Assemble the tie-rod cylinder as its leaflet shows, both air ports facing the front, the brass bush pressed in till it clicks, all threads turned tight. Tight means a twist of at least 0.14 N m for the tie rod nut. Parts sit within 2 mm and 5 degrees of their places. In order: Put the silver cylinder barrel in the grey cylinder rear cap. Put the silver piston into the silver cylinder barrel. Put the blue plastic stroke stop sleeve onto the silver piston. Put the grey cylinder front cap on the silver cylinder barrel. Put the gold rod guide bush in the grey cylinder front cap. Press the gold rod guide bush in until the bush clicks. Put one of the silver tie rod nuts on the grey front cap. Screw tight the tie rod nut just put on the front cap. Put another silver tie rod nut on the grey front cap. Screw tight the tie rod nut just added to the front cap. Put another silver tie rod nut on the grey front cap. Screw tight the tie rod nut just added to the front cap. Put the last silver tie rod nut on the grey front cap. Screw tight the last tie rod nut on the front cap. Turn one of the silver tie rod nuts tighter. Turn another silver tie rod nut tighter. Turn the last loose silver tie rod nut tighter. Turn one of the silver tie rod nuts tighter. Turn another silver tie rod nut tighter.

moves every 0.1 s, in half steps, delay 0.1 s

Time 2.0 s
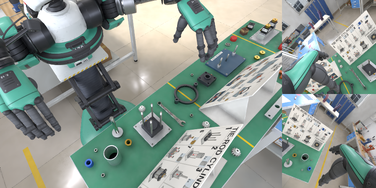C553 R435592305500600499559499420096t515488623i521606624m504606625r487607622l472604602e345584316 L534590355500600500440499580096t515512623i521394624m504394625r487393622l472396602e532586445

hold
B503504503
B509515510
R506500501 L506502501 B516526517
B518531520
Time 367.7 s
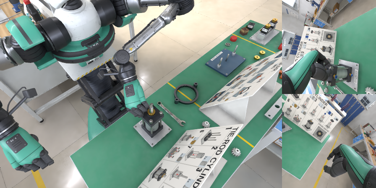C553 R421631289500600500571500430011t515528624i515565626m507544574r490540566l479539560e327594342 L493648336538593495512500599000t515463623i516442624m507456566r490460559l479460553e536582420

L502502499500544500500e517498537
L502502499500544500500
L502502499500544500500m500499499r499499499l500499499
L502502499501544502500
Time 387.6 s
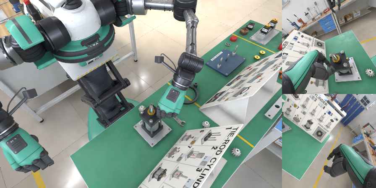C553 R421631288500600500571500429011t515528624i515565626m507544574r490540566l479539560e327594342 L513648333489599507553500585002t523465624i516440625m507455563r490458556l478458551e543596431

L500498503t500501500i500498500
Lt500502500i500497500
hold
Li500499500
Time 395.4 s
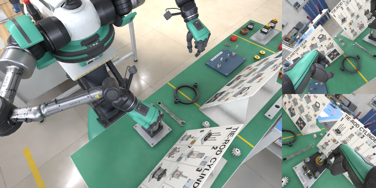C553 R502647326507599513588499453000t510538622i517558624m507544563r490541557l478542551e393603310 L552632399500600500443500582010t515471624i515436626m506457574r490460566l478461560e528598502

hold
R502500496t511535481i507463478r500501499
R502498496t504513496i502486495r500501500
R499496496t499500500i500501500r500499500
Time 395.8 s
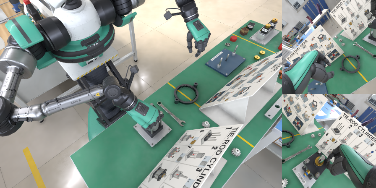C553 R502646326507599512588500452000t512537623i517558625m507545562r490542556l478542551e393603310 L552632399500600500443500582010t515471624i515436626m506457574r490460566l478461560e528598502

R499494498500498500500t499500500i500502500r500499501
Rt499499499i499502500
Rt500499499i500502500
Rt501498499i500503500
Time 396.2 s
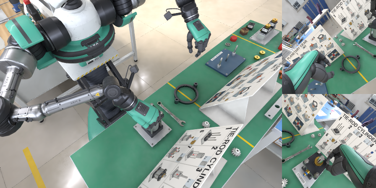C553 R502646325507599512588500453003t511535623i517561625m507545562r490541557l478542551e393603310 L552632399500600500443500582010t515471624i515436626m506457574r490460566l478461560e528598502

Rt500498499
Rt500499500i500501500
Rt502497501i499500500m500499505r500500502l500499504
Rt503497502m500498507r500499506l500499503
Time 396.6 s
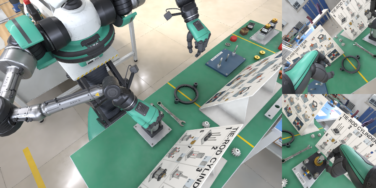C553 R502646325507599512588500453006t511533622i517563625m507545563r490541557l478541551e393602310 L552632399500600500443500582010t515471624i515436626m506457574r490460566l478461560e528598502

Ri499500500m500498508l501498506
R500500500500498500500t502500501m499500508r500500507l501498506
R500502500500482500500t502504501i500497501e494494499
R499504498502464499500r500500503l500500503
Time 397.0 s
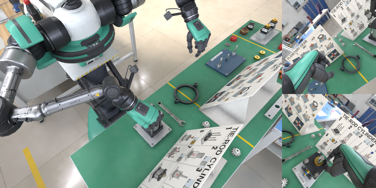C553 R502646325506599512591500458007t514531624i516563625m506543573r490540565l479539559e393602310 L552632399500600500443500582010t515471624i515436626m506457574r490460566l478461560e528598502

R499502498502456499500t501505500i500496500
R500500500500458500500t500506500i500493500
R500500500500474500500i500497500
R503500500t500509497i502488496r500500499
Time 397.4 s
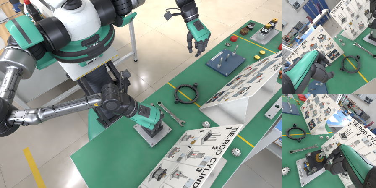C553 R502646325503599513599500484002t516535625i515561627m506544574r490540566l479539560e392603310 L552632399500600500443500582010t515471624i515436626m506457574r490460566l478461560e528598502

Rt503529486i506469484m500500497r500500497l500500498
Rt506545471i510455469l501500497
Rt507549466i512452463r500500497
Ri512451463m500500497r500500497l501501497
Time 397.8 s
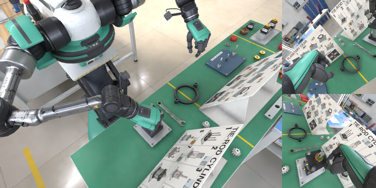C553 R501647324503599513599499484000t516538624i515560626m506544572r490540563l479539557e392603310 L552632399500600500443500582010t515471624i515436626m506457574r490460566l478461560e528598502

Rt507547468m500500497r500500497
R505498506501500502500t507545469m500500497r500500497l500500498
R506500505501506502500i513449463m500500497r500500497l500500498
R506502505501512502500
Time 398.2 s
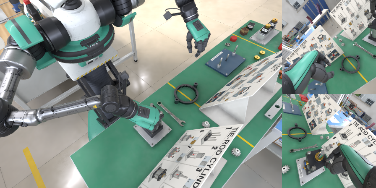C553 R501647324503599513598499481000t516539623i515561626m506544568r490540559l479540554e391603310 L552632399500600500443500582010t515471624i515436626m506457574r490460566l478461560e528598502

R504502505501524502500m500500497r500501497l500501498
R505502504501536502500
R505502504498542501500m500500497l500501498
R504502502498542501500
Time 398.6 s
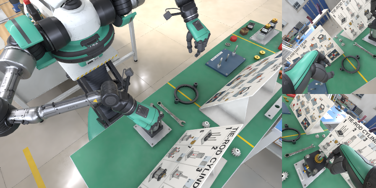C553 R501647325506599513591499460000t513539623i515560625m506544566r490541557l478541552e392603310 L552632399500600500443500582010t515471624i515436626m506457574r490460566l478461560e528598502

R506502501501542502500m500500497r500501499e518490501 L502500499
R504502499501542502500
R503500498498538501500
R503500498498530501500t514544470m500501500r499501499l500501499
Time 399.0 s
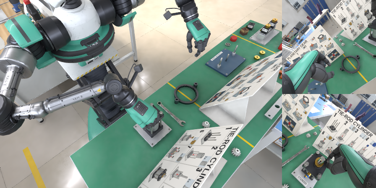C553 R502647326509599511576500435000t509540622i516560625m506544563r490542557l478541552e396601310 L552632399500600500443500582010t515471624i515436626m506457574r490460566l478461560e528598502

R504500495500518500500
R502500496499508498500
hold
Rt517544470i512451465r500501500
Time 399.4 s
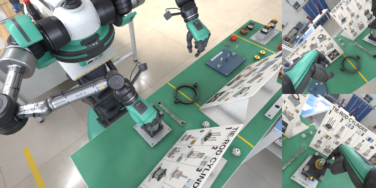C553 R502647326510599510571500429000t509540622i516560625m506545563r490542556l478542551e397602310 L552632399500600500443500582010t515471624i515436626m506457574r490460566l478461560e528598502

Rt513535480i508460477
R504498495t505513496i502485495r500501500
R502496496500500500500t500499500i500501500r500499500
R500496497i500502500r500499500
